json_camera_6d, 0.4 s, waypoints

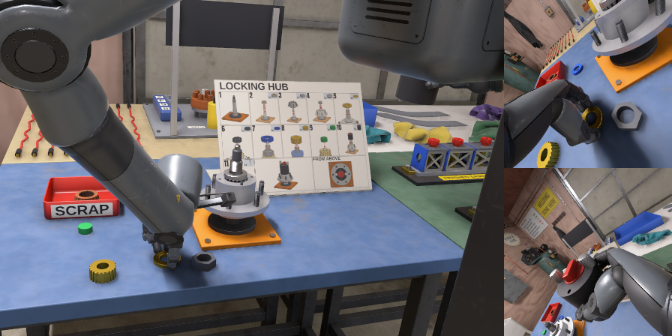R 364 -196 1030, -97 22 -8, -16 -37 92, 77, tips 10 1 123, 28 93 125, 6 95 125, -17 96 121. L -159 161 901, -9 93 36, 41 37 -83, 44, tips 17 -17 124, 26 -78 125, 6 -77 125, -13 -41 62. Base. Camera 505, 8 -93 -36
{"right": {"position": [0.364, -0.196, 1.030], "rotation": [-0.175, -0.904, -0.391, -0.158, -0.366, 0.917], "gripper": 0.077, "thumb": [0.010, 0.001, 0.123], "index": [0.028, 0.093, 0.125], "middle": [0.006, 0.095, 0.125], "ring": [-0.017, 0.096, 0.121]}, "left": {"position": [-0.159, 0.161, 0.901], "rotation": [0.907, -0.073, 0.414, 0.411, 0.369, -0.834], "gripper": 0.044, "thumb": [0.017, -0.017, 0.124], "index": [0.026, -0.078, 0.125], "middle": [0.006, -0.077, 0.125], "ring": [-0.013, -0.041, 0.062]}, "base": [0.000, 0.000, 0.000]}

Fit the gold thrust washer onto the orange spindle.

{"right": {"position": [0.364, -0.198, 1.028], "rotation": [-0.176, -0.903, -0.392, -0.158, -0.367, 0.917], "gripper": 0.062, "thumb": [0.018, 0.043, 0.119], "index": [0.027, 0.069, 0.124], "middle": [0.005, 0.082, 0.124], "ring": [-0.016, 0.091, 0.121]}, "left": {"position": [-0.164, 0.175, 0.866], "rotation": [0.907, -0.075, 0.414, 0.411, 0.367, -0.834], "gripper": 0.042, "thumb": [0.017, -0.019, 0.124], "index": [0.026, -0.077, 0.125], "middle": [0.006, -0.076, 0.124], "ring": [-0.013, -0.041, 0.064]}, "base": [0.000, 0.000, 0.000]}
